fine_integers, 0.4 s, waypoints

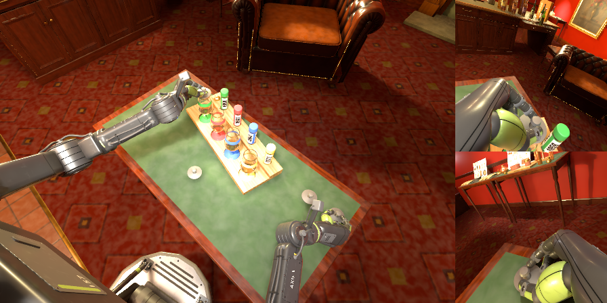R 566 -446 830, 81 -6 -58, -6 -100 1, 9, tips 16 29 123, 16 64 124, 6 43 73, -10 40 65, -21 39 59. L 700 136 974, 74 -37 -57, -46 -89 -2, 4, tips 15 -33 124, 16 -58 126, 7 -45 63, -10 -43 56, -22 -42 51. Base. Camera 189 -252 1578, 47 26 -85, 50 -87 1
56649,-44649,82976,27569,-752,14194,939,1566,2938,12338,1584,6423,12447,618,4331,7338,-973,4020,6538,-2129,3904,5915,70030,13593,97362,25386,-6329,13376,358,1514,-3267,12403,1573,-5782,12603,677,-4468,6304,-995,-4313,5595,-2231,-4212,5148,0,0,0

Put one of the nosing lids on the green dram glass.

57035,-44738,82537,27562,-763,14189,1564,1480,2495,12432,1482,6846,12535,618,4334,7430,-974,4021,6612,-2135,3907,5962,69968,13630,96741,25384,-6331,13375,27,1630,-4048,12185,1691,-4952,12356,673,-4474,6302,-1004,-4326,5574,-2198,-4209,5170,1,-5,-1
